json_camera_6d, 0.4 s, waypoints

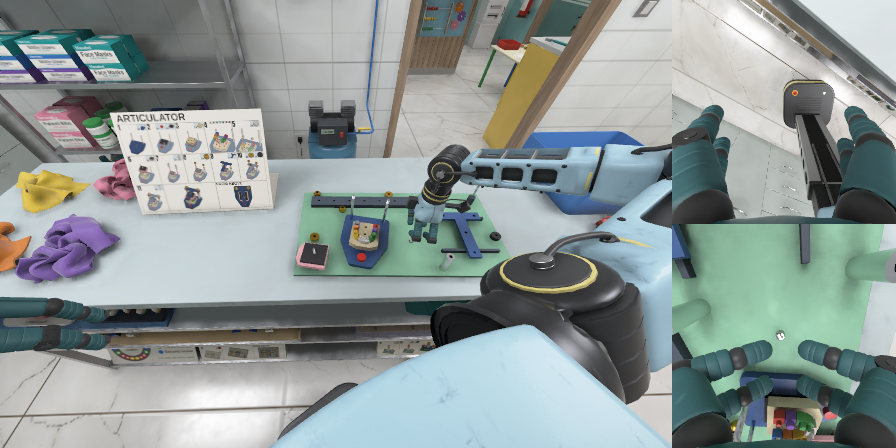R 219 22 652, -5 64 77, -11 76 -64, 20, tips 19 -17 108, 19 19 108, -19 19 108, -19 -18 108. L -345 152 262, 0 65 76, 84 -42 35, 112, tips 19 66 131, 19 -66 131, -19 -66 131, -19 66 131. Base. Head -33 50. Camera 574, 0 -65 -76
{"right": {"position": [0.219, 0.022, 0.652], "rotation": [0.993, 0.118, -0.030, -0.110, 0.760, -0.641], "gripper": 0.020, "thumb": [0.019, -0.017, 0.108], "index": [0.019, 0.019, 0.108], "middle": [-0.019, 0.019, 0.108], "ring": [-0.019, -0.018, 0.108]}, "left": {"position": [-0.345, 0.152, 0.262], "rotation": [-0.549, -0.637, 0.541, 0.836, -0.419, 0.354], "gripper": 0.112, "thumb": [0.019, 0.066, 0.131], "index": [0.019, -0.066, 0.131], "middle": [-0.019, -0.066, 0.131], "ring": [-0.019, 0.066, 0.131]}, "base": [0.000, 0.000, 0.000], "head": [-0.580, 0.868]}

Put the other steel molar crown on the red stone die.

{"right": {"position": [0.201, 0.035, 0.661], "rotation": [0.908, -0.114, 0.403, 0.357, 0.714, -0.602], "gripper": 0.018, "thumb": [0.019, -0.017, 0.109], "index": [0.019, 0.017, 0.109], "middle": [-0.019, 0.017, 0.108], "ring": [-0.019, -0.016, 0.109]}, "left": {"position": [-0.345, 0.152, 0.262], "rotation": [-0.549, -0.637, 0.541, 0.836, -0.420, 0.354], "gripper": 0.112, "thumb": [0.019, 0.066, 0.131], "index": [0.019, -0.066, 0.131], "middle": [-0.019, -0.066, 0.131], "ring": [-0.019, 0.066, 0.131]}, "base": [0.000, 0.000, 0.000], "head": [-0.580, 0.868]}
